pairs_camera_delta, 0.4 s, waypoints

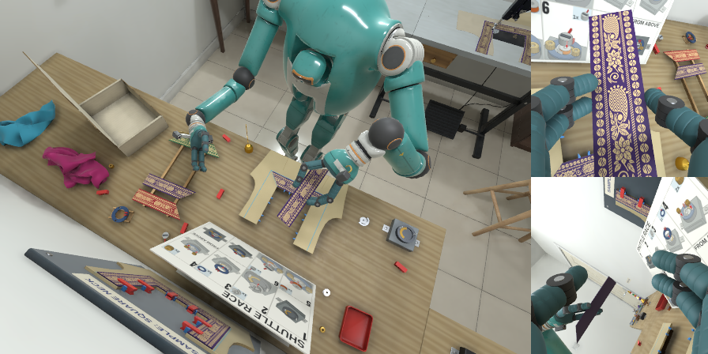R -192 -57 736, 29 67 -68, -36 74 57, 56, tips 0 -37 145, 12 36 146, -12 37 147. L 105 38 637, -70 58 43, -66 -74 -8, 41, tips 0 30 145, 12 -26 146, -12 -30 147. Base. Camera 858, 0 -41 -91

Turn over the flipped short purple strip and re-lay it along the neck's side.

R: position x=+0 y=+0 z=+0 grip=+1 thumb thumb_x=+0 thumb_y=+0 thumb_z=+0 middle middle_x=+0 middle_y=+0 middle_z=+0 | L: position x=+55 y=+87 z=+129 rotation rx=-7.9 ry=+20.0 rz=-14.6 grip=-15 thumb thumb_x=+0 thumb_y=-3 thumb_z=-1 index index_x=+0 index_y=-1 index_z=+0 middle middle_x=+0 middle_y=+4 middle_z=-1 | base forward=+0 left=+0 turn_left=+0.0
